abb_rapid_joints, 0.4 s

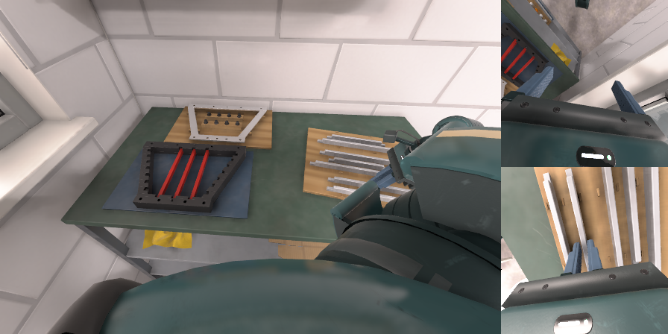R joints 104 137 -110 113 -86 75 -66, 170 -537 30, 26 21 -94, 65 -76 1, 13. L joints 134 48 -108 105 122 -98 55, 398 213 312, 0 0 -100, 0 100 0, 110. Torso joints 393. Base. Head -35 47. Camera 95 -46 470, 56 -39 -73, -57 -82 0
T_ROB_R: MoveAbsJ [103.5,136.8,-110.1,113.1,-85.5,74.7,-65.6], vmax, fine, tool0;
T_ROB_R: g_MoveTo 12.6;
T_ROB_L: MoveAbsJ [134.1,47.7,-108.1,105.1,121.8,-97.8,54.9], vmax, fine, tool0;
T_ROB_L: g_MoveTo 110.0;
Set_torso [392.7];
Set_base [0.0,0.0,0.0];
Set_head [-35.0,47.0];

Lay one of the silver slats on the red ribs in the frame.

T_ROB_R: MoveAbsJ [103.0,136.8,-108.5,113.6,-84.8,75.6,-65.2], vmax, fine, tool0;
T_ROB_R: g_MoveTo 0.0;
